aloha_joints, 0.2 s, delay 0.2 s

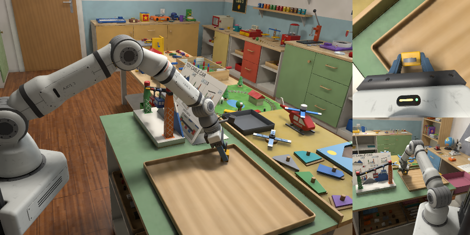R joints 56 58 75 -35 27 62, 423 -649 28, 0 -47 -88, -100 -1 0, 43. Torso joints 486. Base. Camera -596 -618 668, 89 15 -43, 19 -98 4
[0.984, 1.018, 1.316, -0.613, 0.464, 1.081, 0.39, 0.486, 0.000, 0.000, 0.000]

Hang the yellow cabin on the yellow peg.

[0.983, 0.988, 1.332, -0.597, 0.476, 1.063, 0.31, 0.486, 0.000, 0.000, 0.000]
